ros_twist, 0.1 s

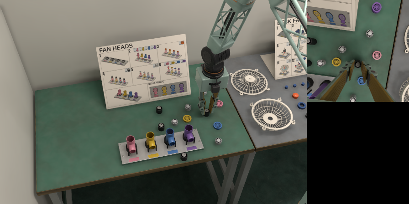R 289 -633 845, 0 0 -100, -100 0 0, 28. Base. Camera 758 382 2144, -14 -64 -75, -98 22 -1

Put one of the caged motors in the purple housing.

twist: {linear: {x: 0.026, y: 0.021, z: 0.129}, angular: {x: 0.00, y: 0.00, z: 0.00}}
gripper: {position: 0.024}
cmd_vel: {linear: {x: 0.000, y: 0.000}, angular: {z: 0.00}}
